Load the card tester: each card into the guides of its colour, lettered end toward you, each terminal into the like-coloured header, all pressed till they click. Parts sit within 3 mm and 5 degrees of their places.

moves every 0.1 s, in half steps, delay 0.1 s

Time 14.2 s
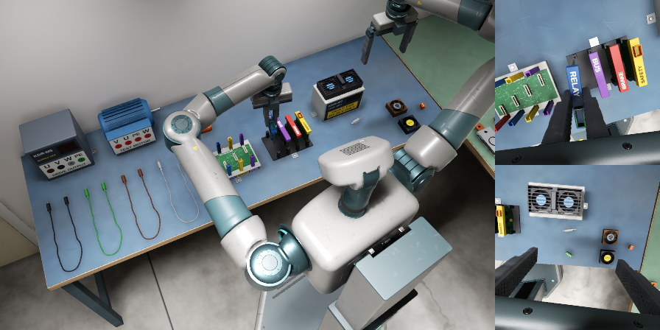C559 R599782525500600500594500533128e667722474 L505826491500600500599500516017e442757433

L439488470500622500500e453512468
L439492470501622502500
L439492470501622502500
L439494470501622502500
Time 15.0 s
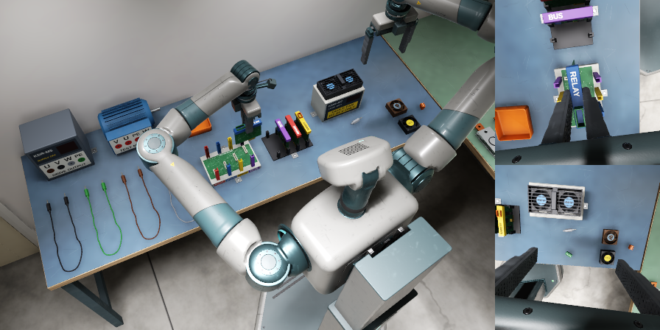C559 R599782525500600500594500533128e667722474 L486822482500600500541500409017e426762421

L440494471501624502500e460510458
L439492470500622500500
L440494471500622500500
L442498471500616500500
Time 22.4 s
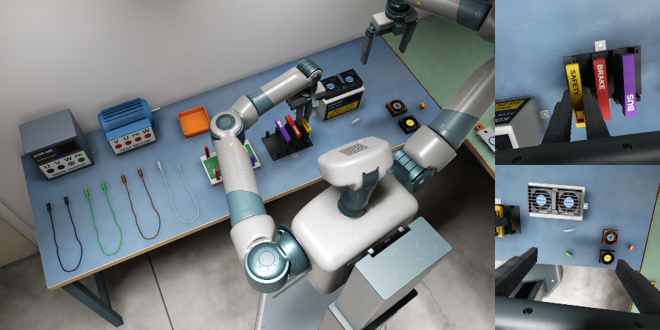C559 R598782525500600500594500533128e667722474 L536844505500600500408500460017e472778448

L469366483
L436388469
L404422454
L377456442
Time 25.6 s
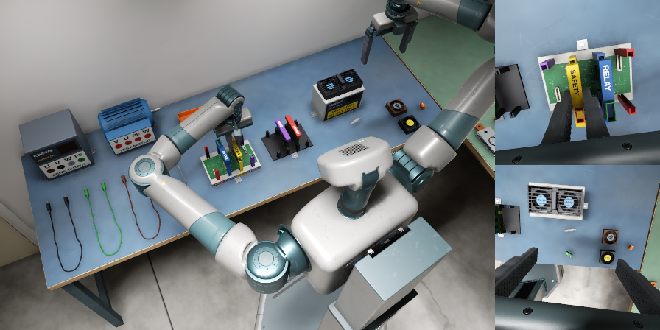C559 R599782525500600500594500533128e667722474 L473844478499600500408499461017e418781414

L499516498
L498496496
L498492496
L500490496
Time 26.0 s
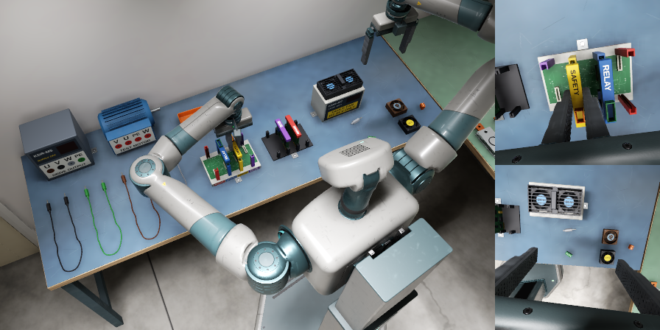C559 R599782525500600500594500533128e667722474 L473844478500600500408500461017e418782414

hold
hold
hold
hold
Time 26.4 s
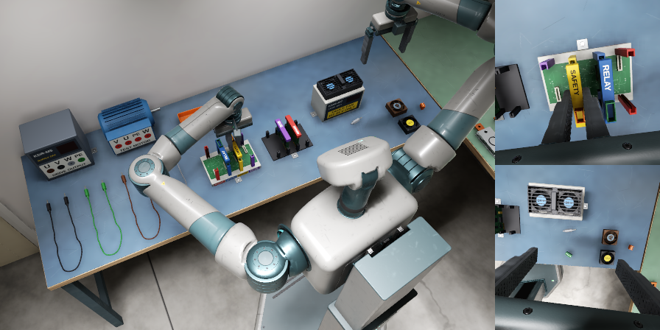C559 R598782525500600500594500533128e667722474 L473844478500600500408500461017e418782414

L501490497500500500511
hold
hold
hold
L497490497
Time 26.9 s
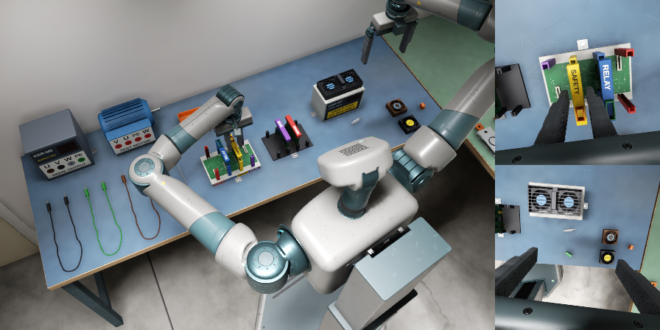C559 R599782525500600500594500533128e667722474 L474843478500600500408500461028e418781414

L498468496
L512442503
Re495496504 L538420512e527448532
L574428529
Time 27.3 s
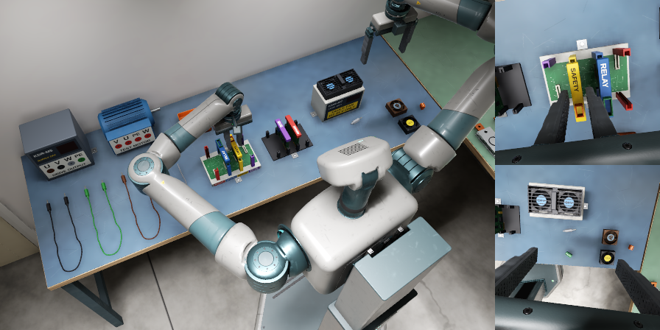C559 R598782525500600500594500533128e667722474 L473839478500600500408500460028e418779414

L608456543
L632492554
L643514558
L643528558
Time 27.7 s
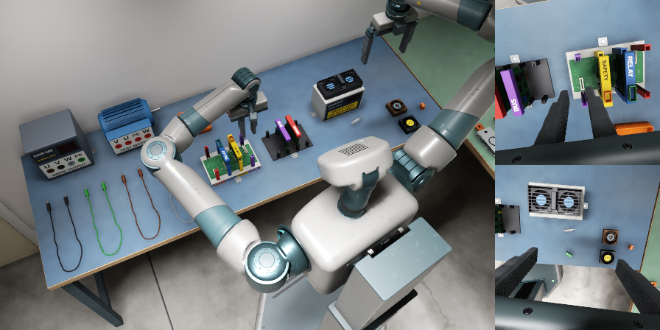C559 R599782525500600500594500533128e667722474 L486830483500600500408500461028e429773425

L637538555e616518577
L611550546e595522559
L574562529e569534538
L537564515e533542516
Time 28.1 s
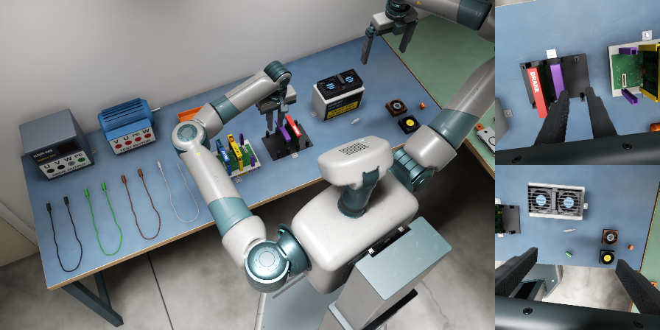C559 R599782525500600500594500533128e667722474 L512836494499600499408499461028e448775439

L512558503e513540505
L504542498e502526499
L499522498e499516498
hold
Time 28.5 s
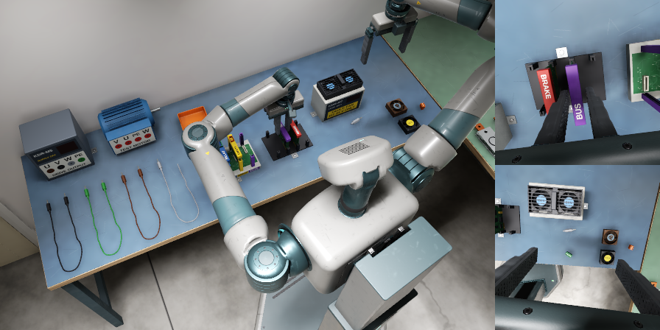C559 R598782525500600500594500533128e667721474 L517847496500600500408499461028e453781441

hold
hold
hold
L501498497
L503498497500498500472
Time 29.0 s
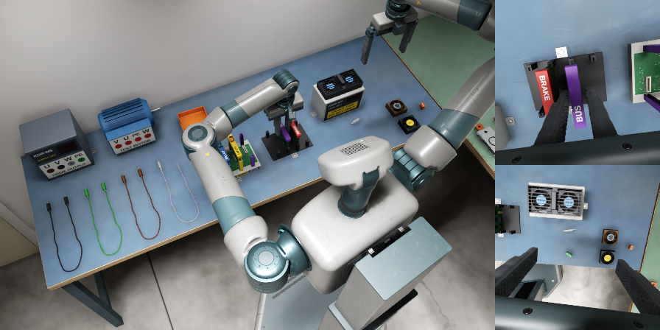C559 R599782525500600500594500533128e667722474 L517848496500600500408500461028e452782441

hold
L501498497
hold
L499494498
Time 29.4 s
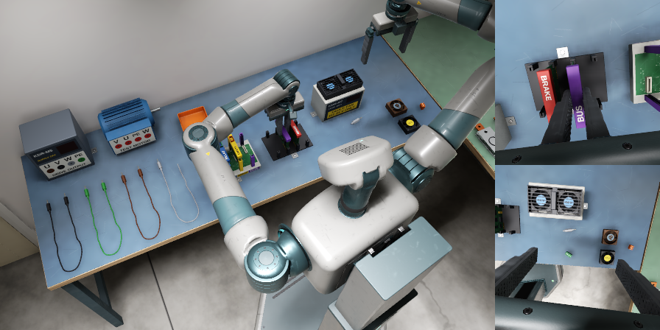C559 R599782525500600500594500533128e667722474 L517848496500600500408500460017e453782441

L499478498
L498454496
L498414496502496499500
L495384493502490499500
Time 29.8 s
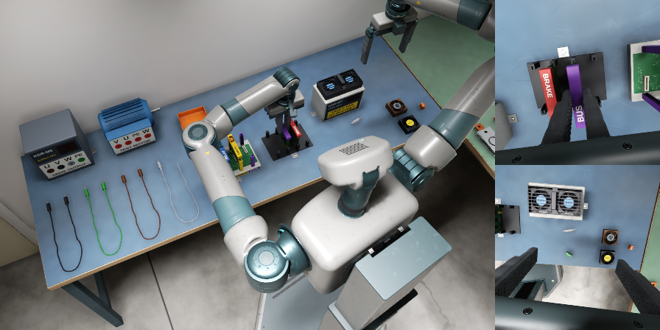C559 R598782525500600500594500533128e667722474 L517844496500600500408500460017e453780441

L485382491500462500500
L476400484500432500500e487436490
L465436480500404500500
L458464479500390500500
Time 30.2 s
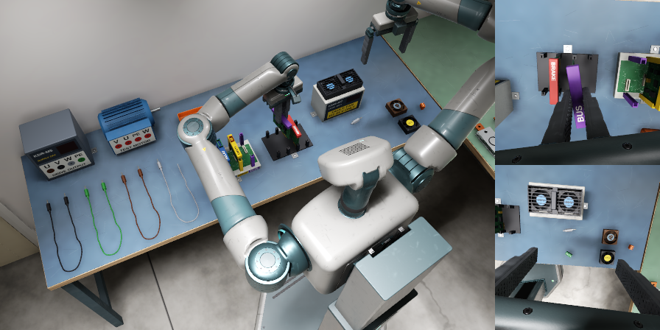C559 R599782525500600500594500533128e667722474 L515826495500600501421500438017e451770440

L456484478499382498500
L456492478499380498500
L456494478500378500500e464490476
L456494478500378500500e466488477
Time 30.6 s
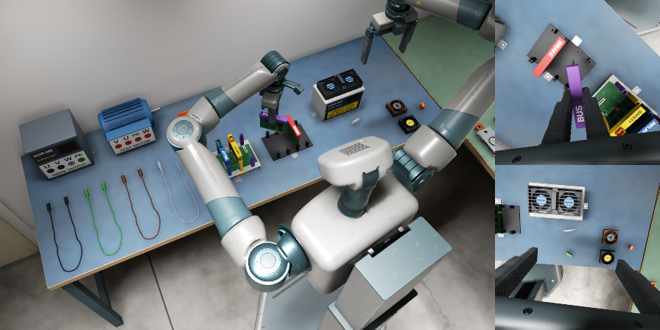C559 R598782525500600500594500533128e667722474 L508823492500600501469501405017e445767436

L456492478500378500500e466486476
L455492476500378500500e465488474
L455494476497378499500
L455494476497378499500
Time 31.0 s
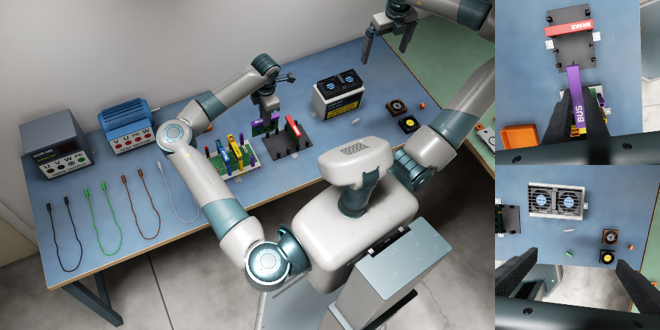C559 R599782525500600500594500533128e667722474 L500822489500600501547501412017e438765432

L456494478499378498500
L456492478500378500500
L455494476500378500500e468486470
L456494478500380500500
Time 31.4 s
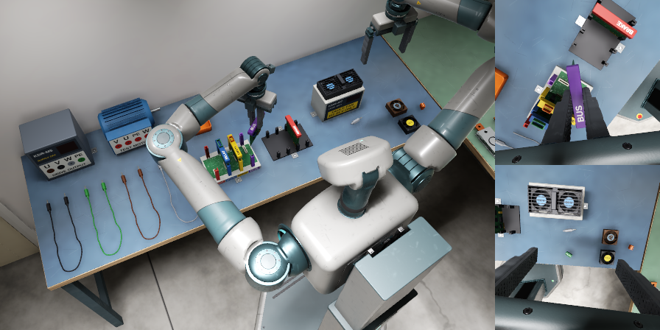C559 R598782525500600500594500533128e667722474 L493821486500600500589500455017e432763427

L458502479500386500500
L463510481500400500500
L472520486500426500500
L484524489500454500500
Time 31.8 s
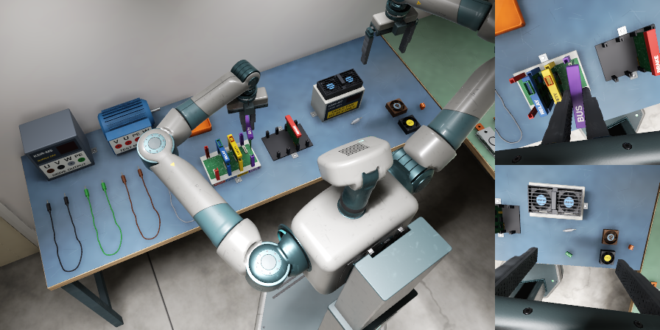C559 R599782525500600500594500533128e667722474 L486822482500600500596500526017e427762422

L492520492500478500500
hold
hold
hold
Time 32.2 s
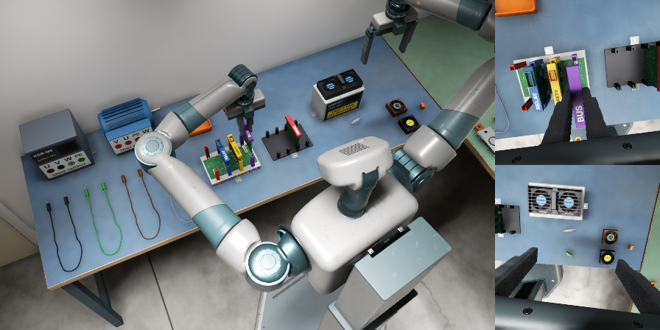C559 R599782525500600500594500533128e667722474 L484825482500600500592500540017e425763421

L501504497501500497500
L499514498
L499530498
L499544498
L501558497
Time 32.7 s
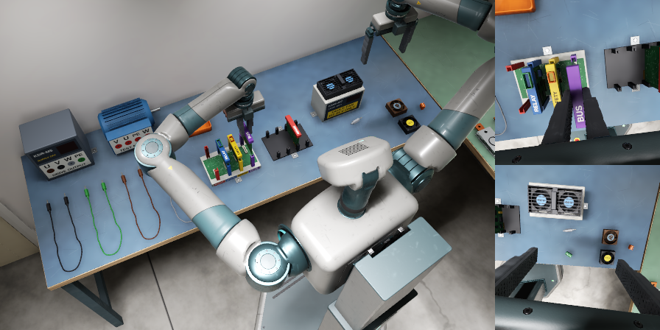C559 R598782525500600500594500533128e667722474 L484829482501600500592499540017e424765420

L501564497e499534503
L501560497
L500550496
L501538497
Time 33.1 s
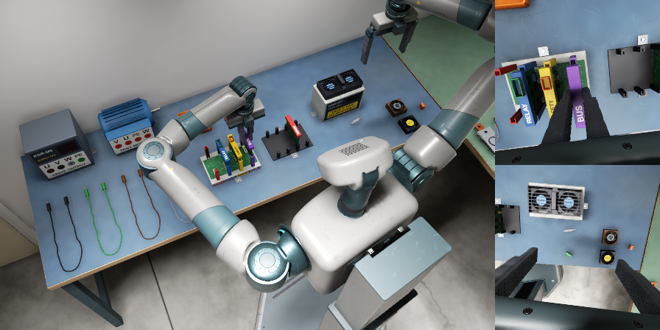C559 R598782525500600500594500533128e667722474 L484838482501600500592499540017e424771421

L499532498
L499528498
L499526498
L499530498
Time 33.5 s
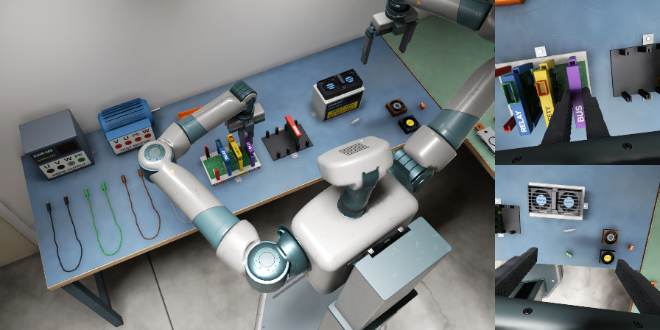C559 R599782525500600500594500533128e667722474 L484844482501600500592499540017e424774421

L499534498
L499516498
L499496498
L501492497
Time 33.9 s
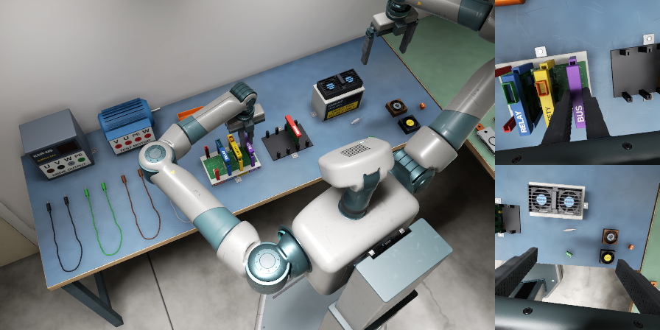C559 R599782525500600500594500533128e667722474 L484844482501600500592499540017e424775421

L501490497
hold
hold
hold
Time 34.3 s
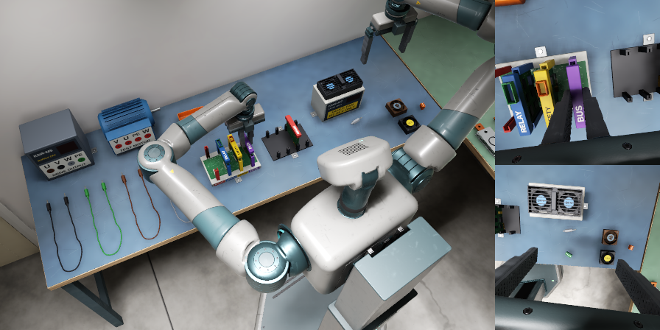C559 R598782525500600500594500533128e667722474 L484844482501600500592499540017e424775421

hold
L501490497500500500511
hold
hold
hold
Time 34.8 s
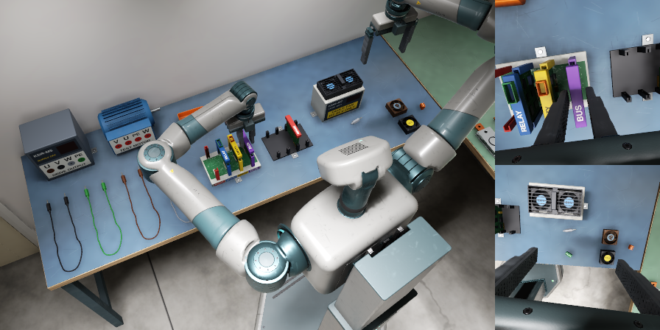C559 R598782525500600500594500533128e667722474 L484843482501600501592499540028e424774421

L499492498
L499472498
L518448506
L547432519
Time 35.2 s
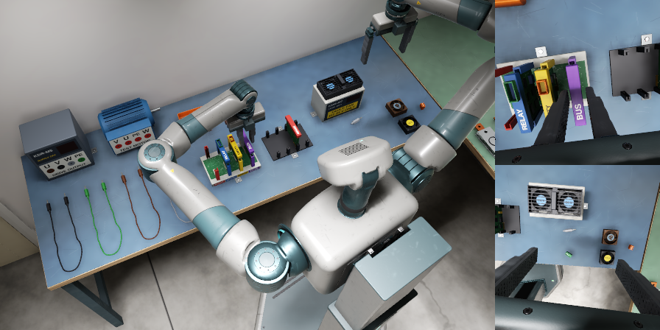C559 R598782525500600500594500533128e667722474 L484842482501600500592499540028e424773421

L584440534e568460558
L613464550e592472573
L630492555
L638510558
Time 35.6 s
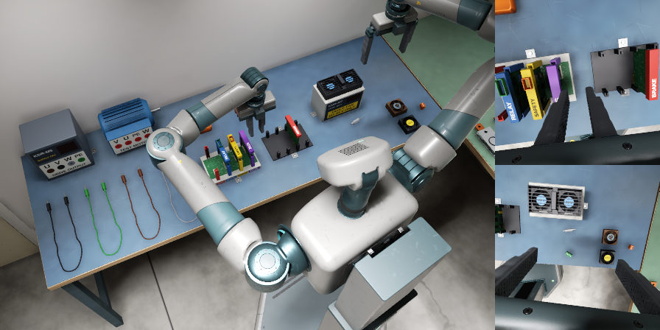C559 R599782525500600500594500533128e667722474 L496832487501600500592499540028e433767428

L636520557
L627530552
L601542542
L566556526
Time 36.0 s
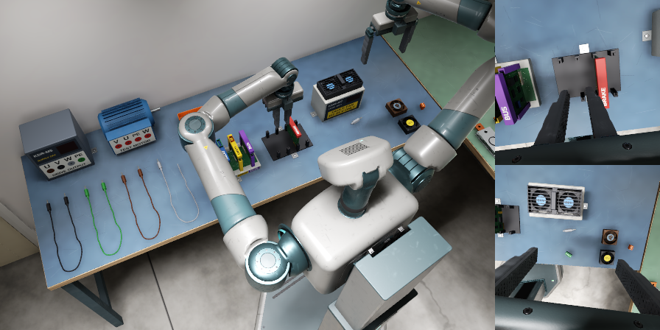C559 R599782525500600500594500533128e667722474 L519835497500600499592500540028e454769441

L531560511e536534517
L510554502
L501538497
L499520498
